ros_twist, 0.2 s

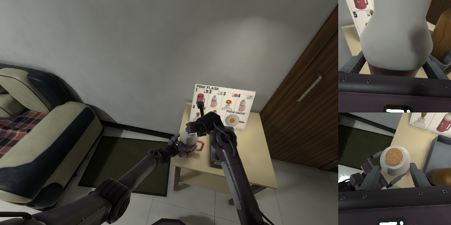R 564 -100 311, 49 13 -86, 26 -97 0, 62. L 596 -87 139, 67 -67 -31, -70 -71 0, 110. Base. Camera 135 4 905, 67 4 -74, 5 -100 0

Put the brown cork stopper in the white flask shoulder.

right_twist: {linear: {x: -0.153, y: -0.042, z: 0.074}, angular: {x: 0.01, y: -0.01, z: 0.00}}
right_gripper: {position: 0.062}
left_twist: {linear: {x: -0.029, y: 0.029, z: 0.015}, angular: {x: 0.00, y: 0.00, z: 0.00}}
left_gripper: {position: 0.110}
cmd_vel: {linear: {x: 0.000, y: 0.000}, angular: {z: 0.00}}
